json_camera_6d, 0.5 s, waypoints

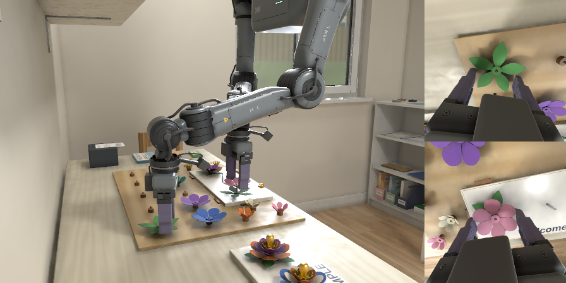R 72 113 1035, -1 98 20, -35 -19 92, 76. L -105 185 831, 1 98 20, -4 -20 98, 72. Base. Camera 381, -1 -98 -20
{"right": {"position": [0.072, 0.113, 1.035], "rotation": [-0.937, 0.059, -0.345, -0.349, -0.188, 0.918], "gripper": 0.076}, "left": {"position": [-0.105, 0.185, 0.831], "rotation": [-0.999, 0.017, -0.038, -0.041, -0.204, 0.978], "gripper": 0.072}, "base": [0.000, 0.000, 0.000]}

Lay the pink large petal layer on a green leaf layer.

{"right": {"position": [0.072, 0.109, 1.034], "rotation": [-0.937, 0.081, -0.339, -0.348, -0.188, 0.918], "gripper": 0.075}, "left": {"position": [-0.105, 0.187, 0.831], "rotation": [-0.999, 0.017, -0.038, -0.041, -0.204, 0.978], "gripper": 0.072}, "base": [0.000, 0.000, 0.000]}
